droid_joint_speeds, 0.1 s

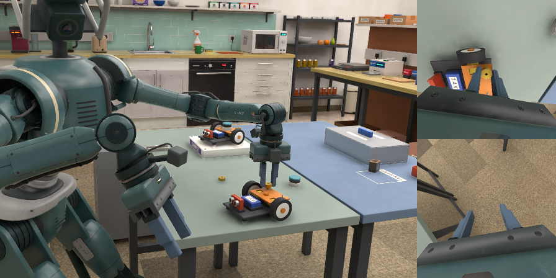R joints 25 79 -14 118 -109 77 29, 460 -396 173, 51 1 -86, 2 -100 0, 58. L joints 71 28 -66 70 -111 97 152, 570 195 68, 0 0 -100, 91 42 0, 22. Torso joints 355. Base. Camera 640 -1035 535, -20 94 -27, 98 21 3

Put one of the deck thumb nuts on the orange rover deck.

[0.03, -0.03, -0.02, -0.01, -0.02, 0.02, -0.01, 0.47, 0.00, -0.02, -0.01, -0.04, -0.01, -0.02, -0.02, 0.84, 0.000, 0.000, 0.000, 0.00]
